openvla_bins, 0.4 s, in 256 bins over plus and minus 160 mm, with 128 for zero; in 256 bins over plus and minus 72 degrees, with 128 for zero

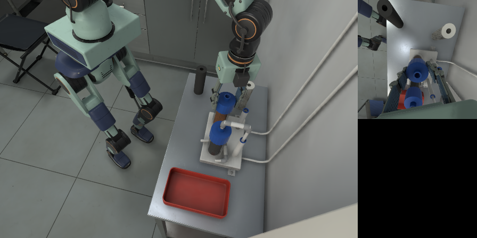R 147 -54 702, -2 54 84, 99 -11 10, 58. Base. Camera 709, 2 -54 -84

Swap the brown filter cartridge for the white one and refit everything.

129 128 128 130 84 60 89 128 128 128
